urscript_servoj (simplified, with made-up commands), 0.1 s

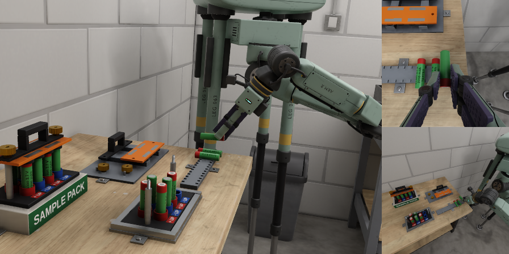R joints -54 75 68 142 67 84 25, 459 -184 875, -22 -53 -82, -92 40 -1, 17. Torso joints 581. Base. Camera 1518 -432 1165, -96 15 -25, 14 99 6
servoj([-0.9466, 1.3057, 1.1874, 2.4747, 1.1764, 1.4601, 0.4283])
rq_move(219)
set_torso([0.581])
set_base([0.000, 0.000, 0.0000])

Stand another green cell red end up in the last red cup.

servoj([-0.7679, 1.4796, 1.1350, 2.3441, 1.1786, 1.5148, 0.4164])
rq_move(235)
set_base([0.000, 0.000, 0.0001])
